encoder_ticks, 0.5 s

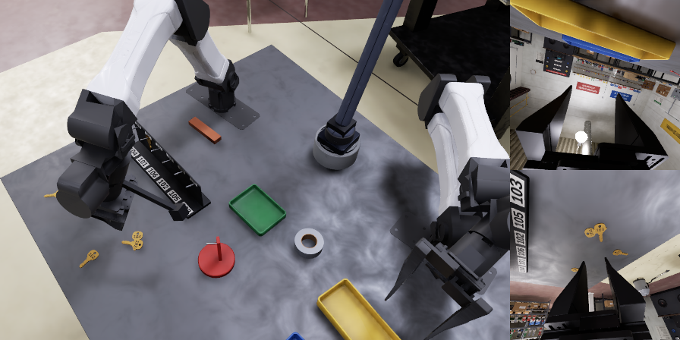R joints 21 29 80 67 111 75, 449 -171 67, 20 -30 -93, 82 58 -1, 33. L joints -39 -79 168 22 44 -11, 269 316 108, 95 -16 -25, 15 99 -7, 75. Camera 615 300 789, -46 -40 -79, -67 74 1
2290,2376,2954,2805,3308,2902,33,1609,1148,3959,2301,2545,1920,75

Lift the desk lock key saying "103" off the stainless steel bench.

2302,2419,2912,2819,3319,2957,33,1609,1148,3959,2301,2545,1920,75
